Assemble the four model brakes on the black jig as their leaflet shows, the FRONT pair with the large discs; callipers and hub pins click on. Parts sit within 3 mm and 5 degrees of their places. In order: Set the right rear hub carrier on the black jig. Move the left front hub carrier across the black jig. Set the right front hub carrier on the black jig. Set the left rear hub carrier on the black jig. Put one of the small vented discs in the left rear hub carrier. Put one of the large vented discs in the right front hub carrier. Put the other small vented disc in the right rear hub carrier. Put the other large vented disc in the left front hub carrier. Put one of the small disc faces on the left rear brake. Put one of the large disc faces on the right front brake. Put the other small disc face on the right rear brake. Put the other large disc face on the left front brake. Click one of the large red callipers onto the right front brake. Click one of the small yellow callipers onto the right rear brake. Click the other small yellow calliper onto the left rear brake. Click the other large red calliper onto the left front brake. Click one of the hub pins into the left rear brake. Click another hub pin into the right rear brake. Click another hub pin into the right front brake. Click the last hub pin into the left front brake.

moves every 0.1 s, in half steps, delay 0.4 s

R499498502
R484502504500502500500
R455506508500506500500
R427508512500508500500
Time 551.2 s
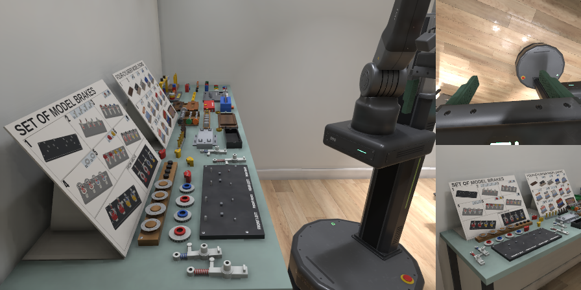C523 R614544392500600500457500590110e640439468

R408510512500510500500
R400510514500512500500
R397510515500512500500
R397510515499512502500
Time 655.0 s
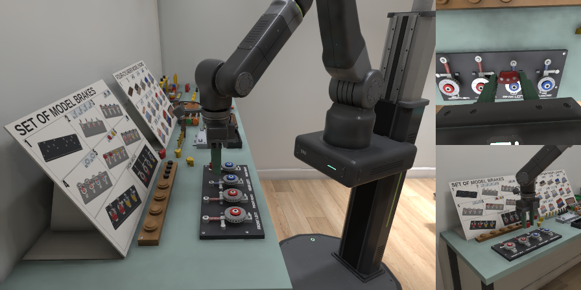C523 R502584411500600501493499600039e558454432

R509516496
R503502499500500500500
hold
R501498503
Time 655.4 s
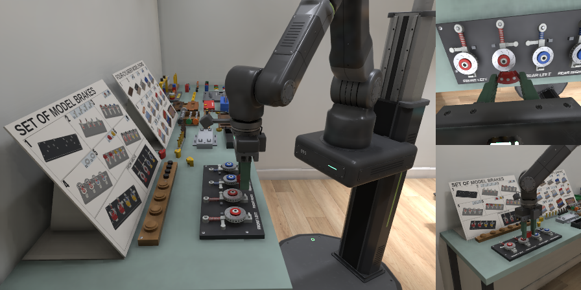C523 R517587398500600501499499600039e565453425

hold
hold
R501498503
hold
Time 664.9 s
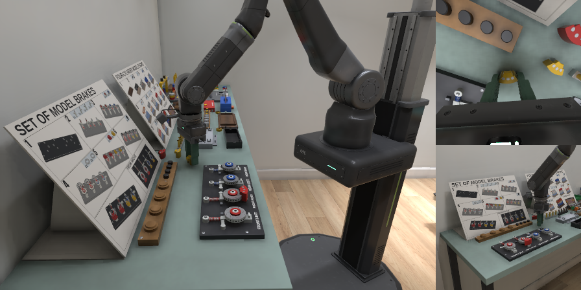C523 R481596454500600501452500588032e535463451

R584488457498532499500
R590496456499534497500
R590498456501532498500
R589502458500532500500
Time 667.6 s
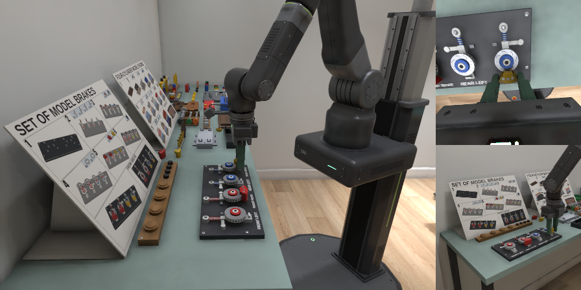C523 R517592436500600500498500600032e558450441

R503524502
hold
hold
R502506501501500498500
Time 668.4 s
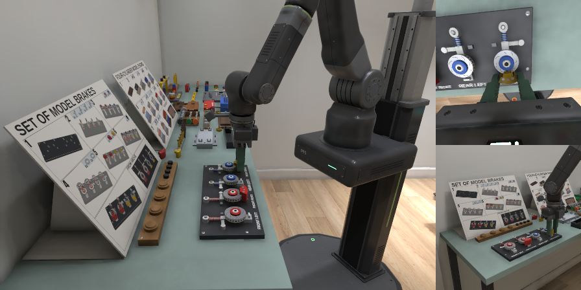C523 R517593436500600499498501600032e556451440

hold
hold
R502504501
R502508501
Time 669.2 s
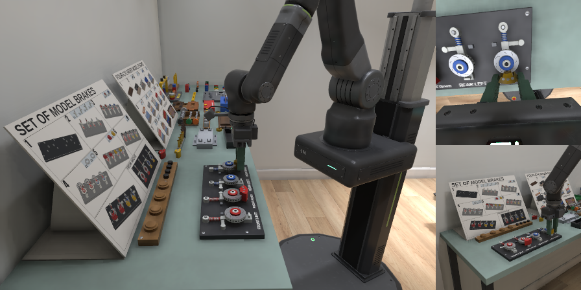C523 R517593436500600500498500600032e557451441

R502500501500500500509
hold
hold
hold
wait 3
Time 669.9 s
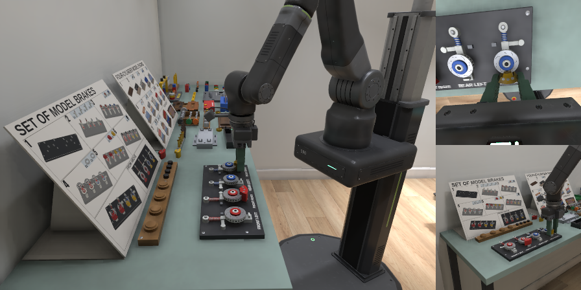C523 R517593436500600500498500600040e556451440

R500474500
R496446502
R480432518
R457434532
R434456547
R419480556
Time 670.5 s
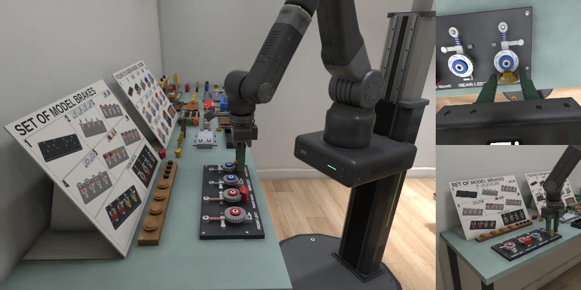C523 R517591436500600500498500600041e558450441

R413494559
R413496562
R413496562
R414494561
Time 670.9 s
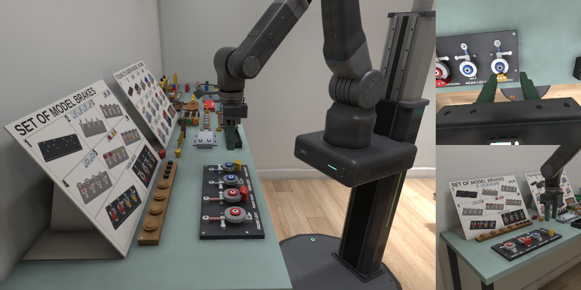C523 R508578442500600499498501600041e562445450

R414494561
R418498558
R438510544
R462520528
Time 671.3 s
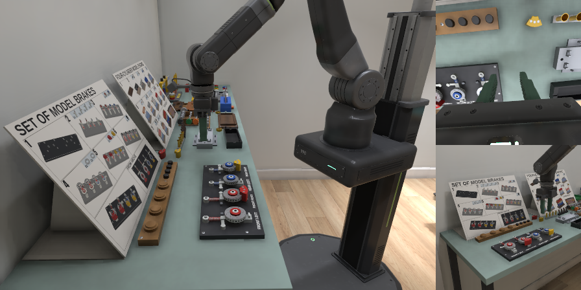C523 R488577455501600499498501600041e551451456

R483514513
R496504502501500503500
hold
hold
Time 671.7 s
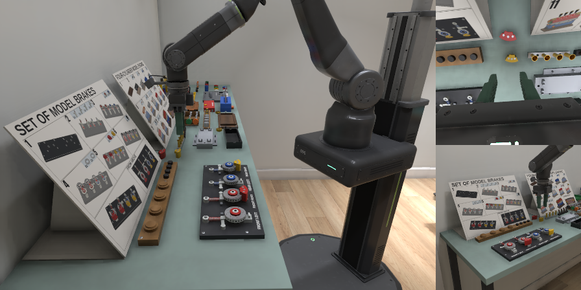C523 R470578468501600499498501600041e539458461

hold
hold
hold
R504498498
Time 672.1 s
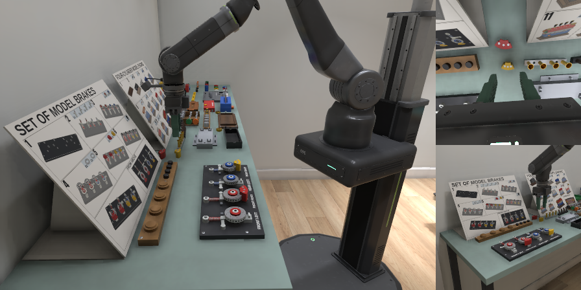C523 R468580469500600500498500600041e537460462

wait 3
R508500498500514500500
R514506497500526500500
R513524498500518500500
R507536500500508500500
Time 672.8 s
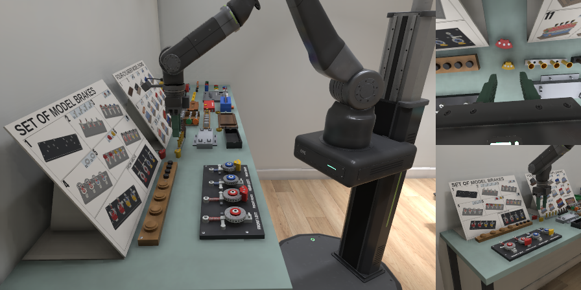C523 R468580469500600500498500600041e537460461

R503526499
hold
hold
hold
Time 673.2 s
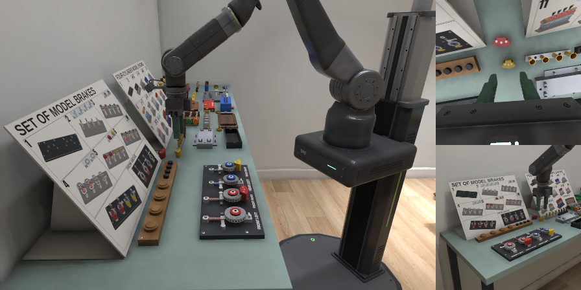C523 R469582469500600500510500599041e537460461

R502518501
R502538501
R503542499
R501536498502502501500
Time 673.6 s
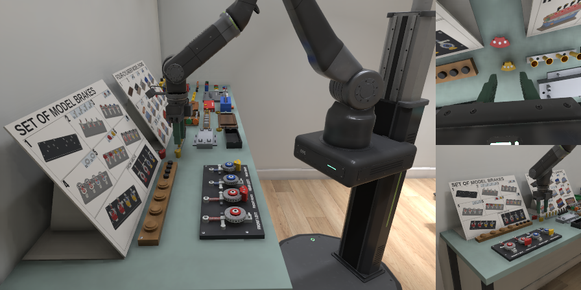C523 R470586469500600500512500599041e535462461

R503532499
R503526499
R502514501
hold
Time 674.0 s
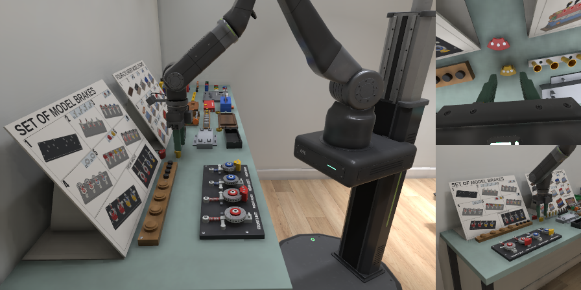C523 R470592469500600500512500599041e531465460

R503498499
hold
R503498499500500500460
hold
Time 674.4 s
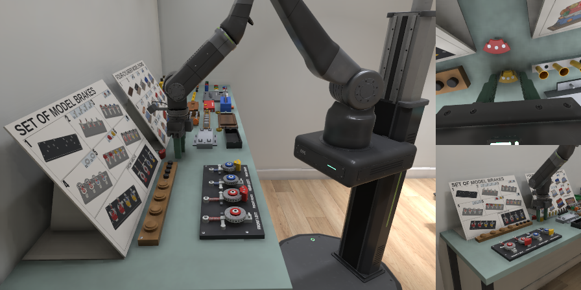C523 R469598469500600501512499599041e528468460

hold
hold
R501494498
R501472498
R503446499
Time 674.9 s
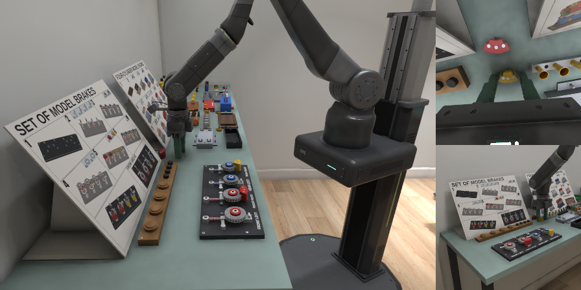C523 R470598469500600501512499599035e528468460

R508422495
R517412484500498500500
R538430460500496500500
R559458437500496500500
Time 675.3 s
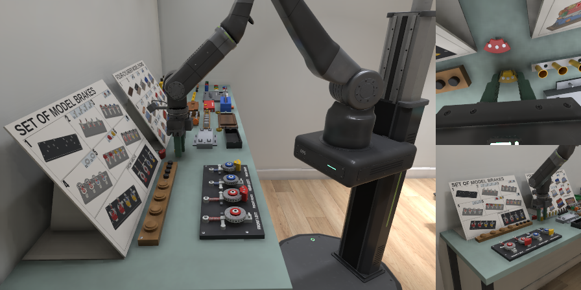C523 R469596469500600501512499599032e530467460

R569480425500494500500
R572494420500494500500
R575498419498494499500
R576498420498494499500
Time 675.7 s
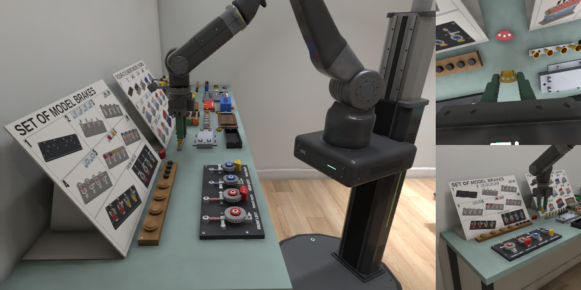C523 R474579464500600500511500599032e541457459

R575498419500494500500
R575500419500494500500
R575500419498494499500
R573502422498494499500
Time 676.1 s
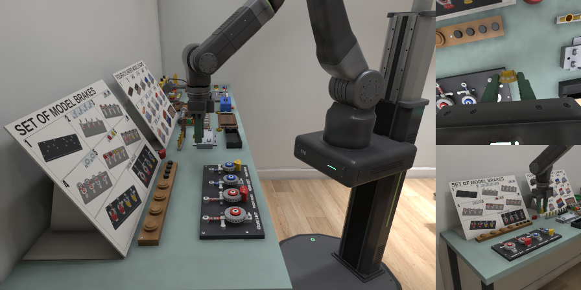C523 R489577447499600501506499600032e553450451

R564520433498494499500
R551540447498494499500
R531550467
R514548485
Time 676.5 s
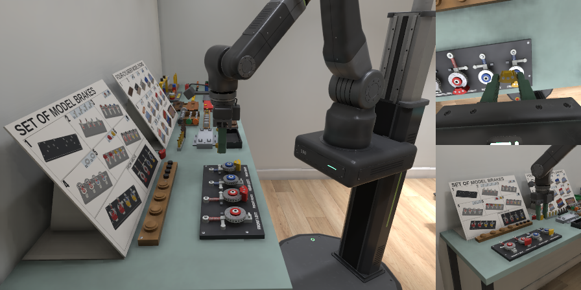C523 R506577429499600501502499600032e563447444

R505528496500500500500
R502508501
hold
hold
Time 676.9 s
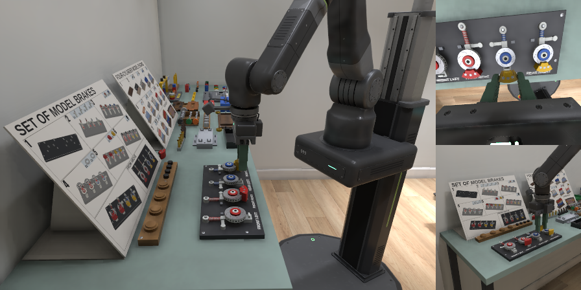C523 R517585417500600501498499600032e565449435

hold
hold
R499498502
hold
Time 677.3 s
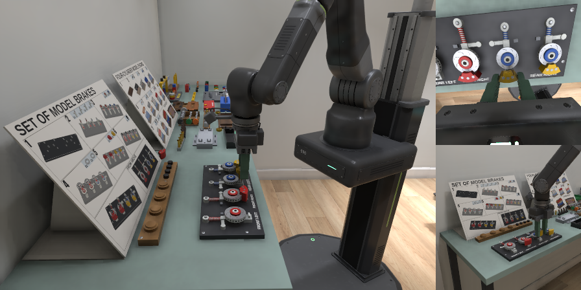C523 R518589416500600501498499600032e563451433

R501498503
hold
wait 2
R503506502
R503512502
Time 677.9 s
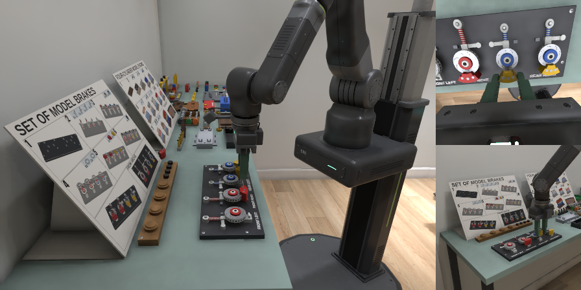C523 R517588417500600501498499600032e563451433

R503512502
R502508501
R499504502
R497502501500502500500
R497502501
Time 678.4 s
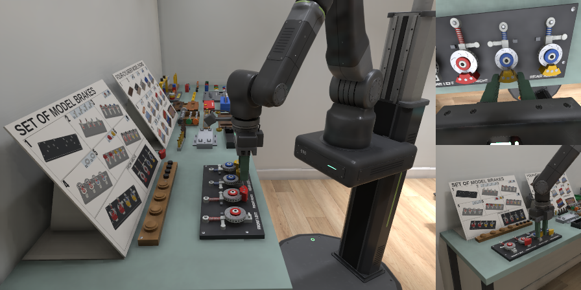C523 R518590417500600501498499600032e562451432

R499504502
R499508502
R502512501
R502520501
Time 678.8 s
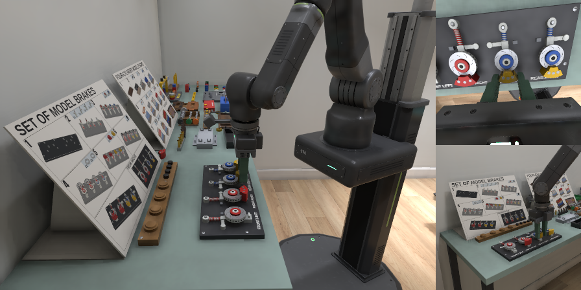C523 R517591417500600501499499600032e561452431

R502524501
R502516501
R502514501
R503506502
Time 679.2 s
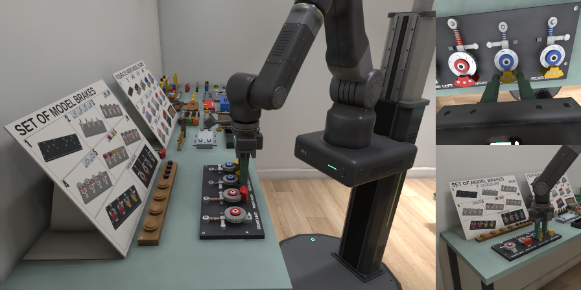C523 R517593417500600501499499600032e560453431

R503500502
R503494502
R501492503
R501492503
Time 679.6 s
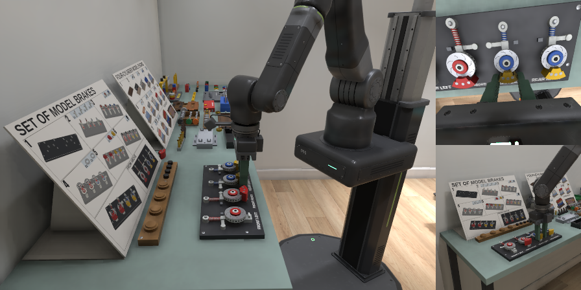C523 R517593417499600501499499600032e560453430

hold
hold
hold
R502502501
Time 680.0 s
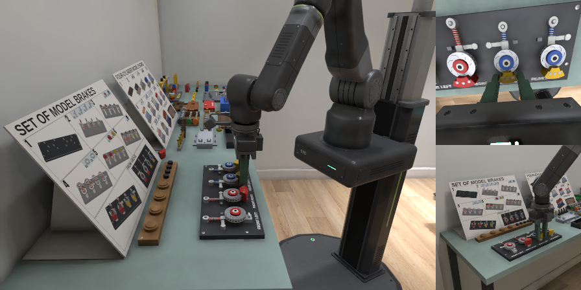C523 R517592417500600501499499600032e560453431

R502506501
R502506501
hold
hold
R502500501500500500513
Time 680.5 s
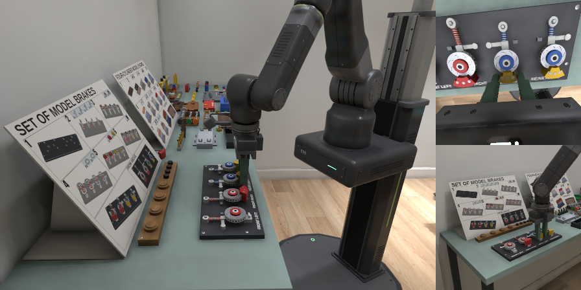C523 R518593417500600501499499600032e560453431

hold
hold
hold
hold
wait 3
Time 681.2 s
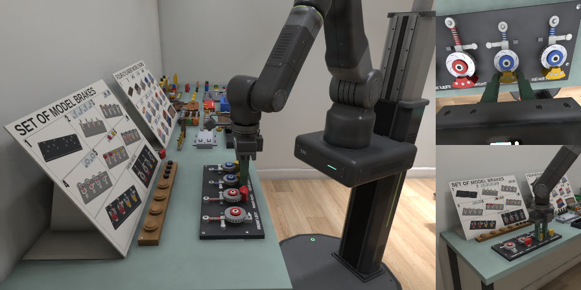C523 R518593417500600501499499600035e560453430

R501474503
R497448505
R481434519
R460434535
R441456551
R428480562
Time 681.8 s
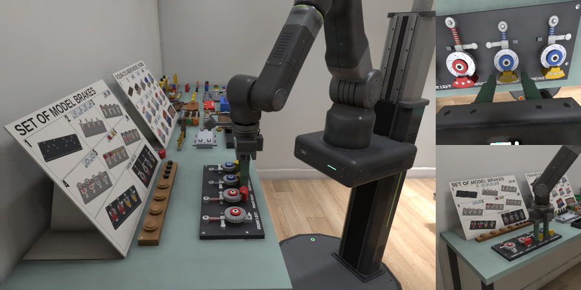C523 R517591417500600501499499600045e561452432

R420494566
R420496566
R422498567
R422496567
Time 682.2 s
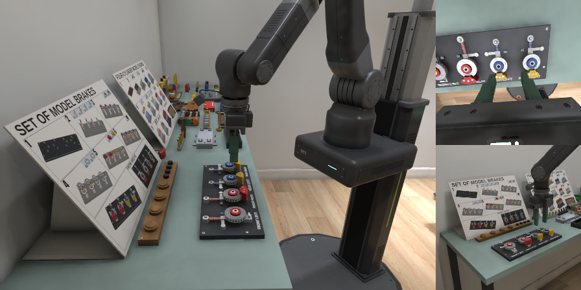C523 R509578424500600501499499600045e564447441

R422496567
R422496567499500502500
R422496567
R423496566
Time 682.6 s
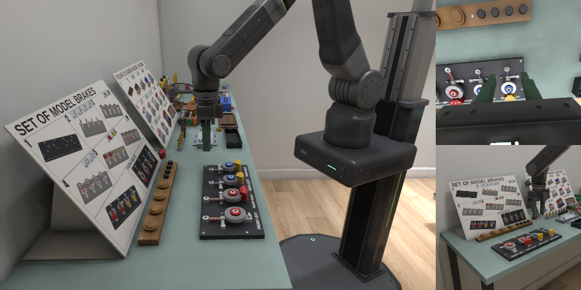C523 R491577438500600500499500600045e553451447

R421496565
R425498562
R445512549
R465522530
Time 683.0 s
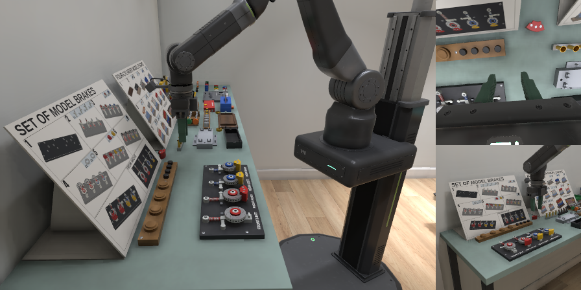C523 R473577453500600500499500600045e542457454

R485514514
hold
R503498499
hold
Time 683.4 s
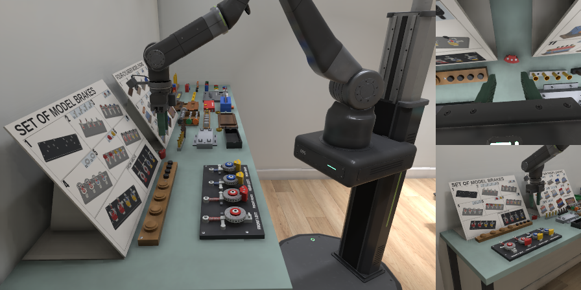C523 R457578466500600500499500600045e532465460

hold
hold
R504498498
R503498495
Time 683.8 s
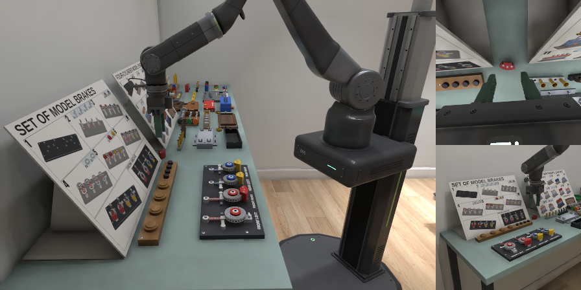C523 R455580468500600500499500600045e530467461

hold
R503498499
hold
hold
R508504498500508500500
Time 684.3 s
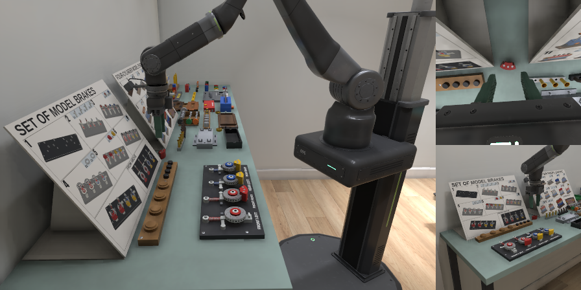C523 R455580468500600500499500600045e530467461

R513512498500514500500
R511524497500510500500
R505532499500504500500
R503522499
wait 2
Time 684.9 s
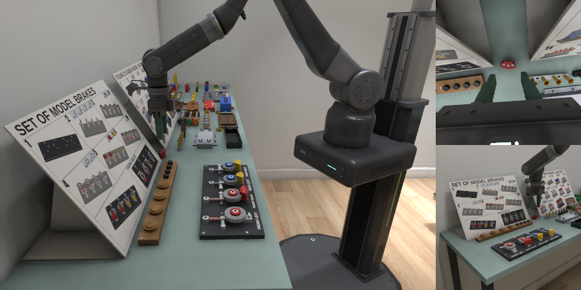C523 R456582468500600500505500600045e530467461

hold
hold
R501518498
R501538498
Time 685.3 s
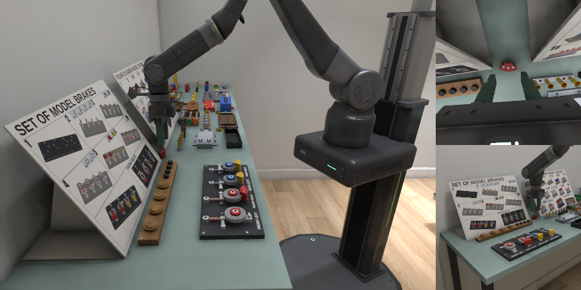C523 R456586467500600500506500600045e528469460

R503542499
R503538499
R503532499
R503526499
R503514499
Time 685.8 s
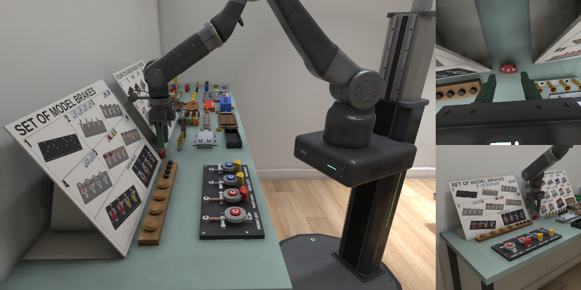C523 R456590467500600500506500600045e526471460

hold
hold
hold
R502498501500500500460
